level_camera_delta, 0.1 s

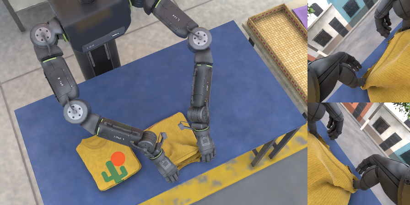R 17 1459 387, 9 99 -10, 69 -14 -71, 28, tips 13 19 105, 17 60 105, 3 59 106, -10 58 102, -23 61 92. L 149 1460 462, 4 99 -14, -27 14 95, 28, tips 13 -19 105, 18 -61 105, 3 -59 105, -10 -59 103, -23 -60 92. Base. Camera 2268, -4 90 44, 100 4 0

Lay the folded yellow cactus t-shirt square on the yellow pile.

R502496496501500501499t500500500i500499500m500501500r500501500l500501500 L502495496501500500499t500500500i500501500m500499500r500499500l500499500 B500500500
